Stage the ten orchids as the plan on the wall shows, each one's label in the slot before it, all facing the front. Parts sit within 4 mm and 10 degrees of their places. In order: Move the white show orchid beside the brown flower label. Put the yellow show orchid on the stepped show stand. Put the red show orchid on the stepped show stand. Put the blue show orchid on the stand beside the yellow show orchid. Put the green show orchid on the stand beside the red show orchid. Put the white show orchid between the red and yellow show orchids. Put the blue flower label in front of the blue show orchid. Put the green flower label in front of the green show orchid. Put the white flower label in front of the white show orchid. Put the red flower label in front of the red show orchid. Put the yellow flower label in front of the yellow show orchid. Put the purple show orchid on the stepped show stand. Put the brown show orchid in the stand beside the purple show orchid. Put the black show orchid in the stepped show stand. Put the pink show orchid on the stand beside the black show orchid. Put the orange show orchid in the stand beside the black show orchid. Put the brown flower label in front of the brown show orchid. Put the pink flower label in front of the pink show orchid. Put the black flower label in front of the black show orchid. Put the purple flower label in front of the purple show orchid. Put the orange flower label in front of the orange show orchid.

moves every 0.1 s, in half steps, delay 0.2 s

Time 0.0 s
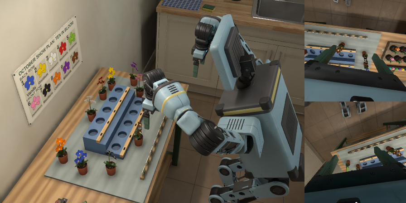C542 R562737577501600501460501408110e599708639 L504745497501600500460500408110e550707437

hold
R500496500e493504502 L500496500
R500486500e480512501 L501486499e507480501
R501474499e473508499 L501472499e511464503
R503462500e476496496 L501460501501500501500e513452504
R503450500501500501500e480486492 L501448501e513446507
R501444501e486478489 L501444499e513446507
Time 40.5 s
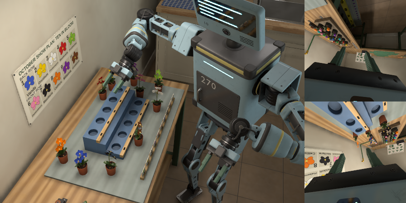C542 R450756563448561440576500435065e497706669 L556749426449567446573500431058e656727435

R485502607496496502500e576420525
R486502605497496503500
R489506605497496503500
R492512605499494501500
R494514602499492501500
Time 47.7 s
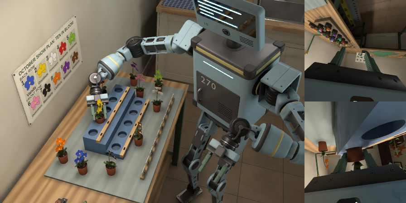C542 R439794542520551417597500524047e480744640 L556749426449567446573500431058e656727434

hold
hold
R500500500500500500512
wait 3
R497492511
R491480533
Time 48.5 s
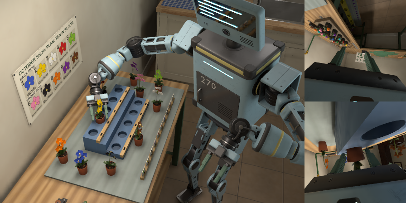C542 R439794542520551417597500524059e480744640 L556749426449567446573500431058e656727434

R487466554
R486456564500502500500
R495446567500506500506
R509434566503508500500
R522424564503510500500
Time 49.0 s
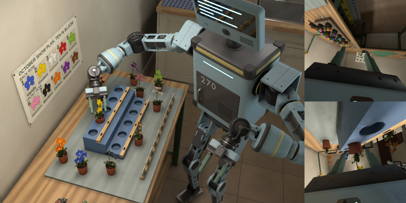C542 R436785556518552416598500521062e483736650 L556749426449567446573500431058e656727434

R527424564501512501500
R529430568500512500500
R528438576500510500500
R524452586500510500500
R518464594499510499500
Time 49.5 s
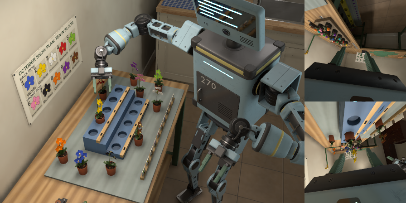C542 R443766575509553416599500511065e495714668 L556749426449567446573500431058e656727434

R511478599497510500500
R506490602497510500500e553464531
R502504603499510499500
R496514603500510500500
R490530598500508500500
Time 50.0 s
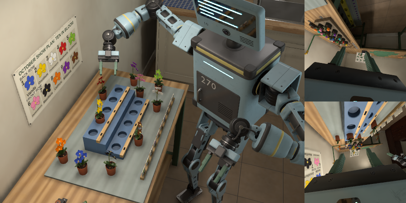C542 R445760599501552415600500501065e509700677 L556749426449567446573500431058e657727435

R484540592501508499500
R480556585504506498500
R477568577506504500500
R474578563506504500500
R470588546506506500500
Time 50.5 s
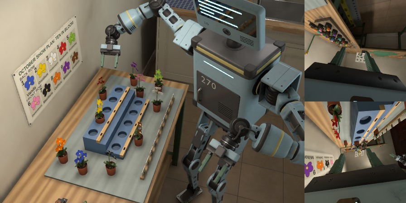C542 R441773626495554416600500494065e509703678 L556749426449567446573500431058e656727435

R471596525508506500500
R475600504508506500500
R481590488506506500500
R488570478
R494544480503504500500
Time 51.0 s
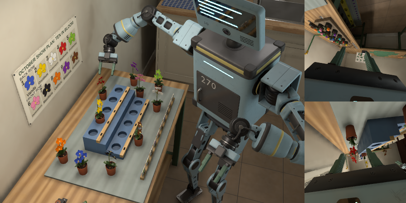C542 R434796632491558419599500489065e498716671 L556749426449567446573500431058e656727435

R497518489
hold
hold
hold
R495518479
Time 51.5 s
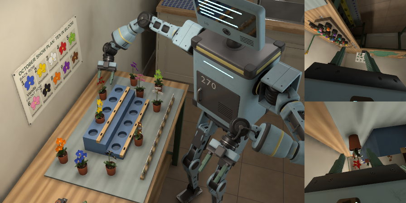C542 R433804629490559420599500487065e496719670 L556749426449567446573500431058e656727435

R493536458500498500500
R493544446
R492540451
R493530461
R496518475
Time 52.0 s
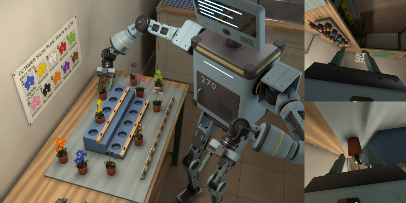C542 R431813618491559420599500488065e492725665 L556749426449567446573500431058e656727435

R498508487
hold
hold
R500500500500500500480
hold
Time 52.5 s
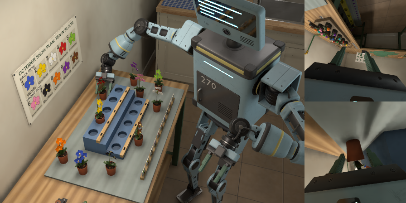C542 R431814615490559420599500488064e491727664 L556749426449567446573500431058e656727435

hold
hold
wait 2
R501470499500504500500
R504438496499508501500
R512414484499516501500
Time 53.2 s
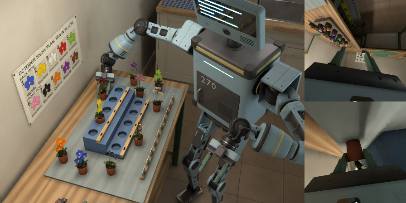C542 R431812615490559420599500487047e492725665 L556749426449567446573500431058e656727435

R522408465497524500500e555434549
R528410450497528500500
R535422437497528500500
R537432425497526500500
R539446418497526500500
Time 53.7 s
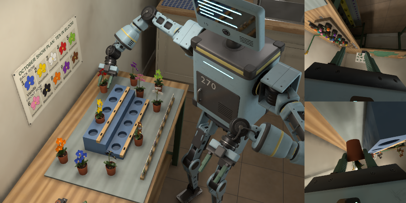C542 R437789605472558423594500466047e505709676 L556749426449567446573500431058e656727434

R537454411497526500500
R534458408499526501500
R530462404500526500500
R528466403500526500500
R527472402499524499500
